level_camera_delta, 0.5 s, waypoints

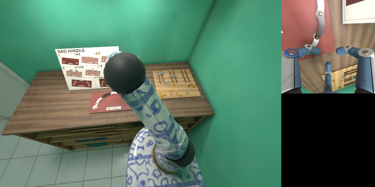R -77 645 479, 8 98 20, 58 -21 79, 45, tips 0 -31 133, 27 15 133, -26 15 133. Base. Head -6 56. Camera 711, 0 82 57, 100 0 0

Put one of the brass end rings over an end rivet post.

R666499491488564512500i500500500m500500500 B500500500
